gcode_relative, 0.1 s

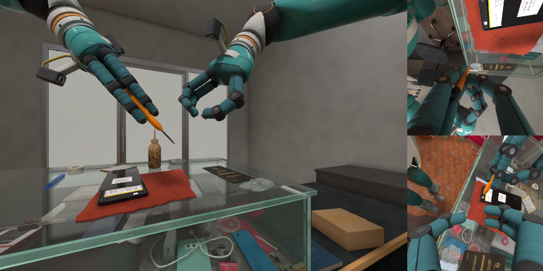R 417 -113 150, 5 60 -80, 89 33 31, 28, tips 0 -23 129, 12 22 131, -12 22 131. L 454 -27 158, -14 -62 -77, 99 -13 -8, 0, tips 0 -7 136, 12 -23 156, -12 -13 155. Base. Head -22 0. Camera 191 -35 114, 92 -38 0, -38 -92 0

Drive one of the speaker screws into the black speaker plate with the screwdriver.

T1 G91 G1 X-0.9 Y1.7 Z10.9 A2.4 B5.3 C-5.1 S27.8
T2 G91 G1 X-3.4 Y-3.7 Z0.8 A-0.9 B0.3 C0.8 S0.0
